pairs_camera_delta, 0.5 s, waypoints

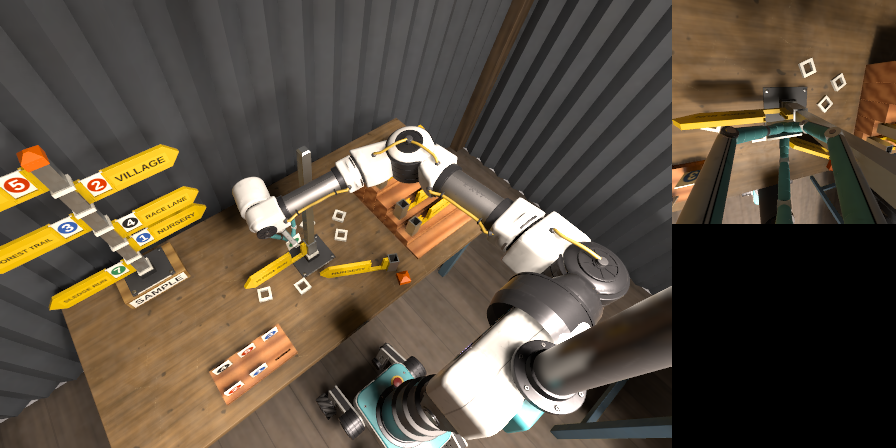R -134 46 1062, 20 37 91, 97 -21 -13, 0, tips 0 -6 199, 5 1 199, -7 5 200. Base. Camera 1104, 3 -53 -84

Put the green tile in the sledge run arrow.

position x=+0 y=+0 z=+6 rotation rx=+0.5 ry=+0.0 rz=+0.0 grip=+7 thumb thumb_x=+0 thumb_y=+11 thumb_z=-4 index index_x=-15 index_y=-8 index_z=-7 middle middle_x=+18 middle_y=-11 middle_z=-8 | base forward=+0 left=+0 turn_left=+0.0
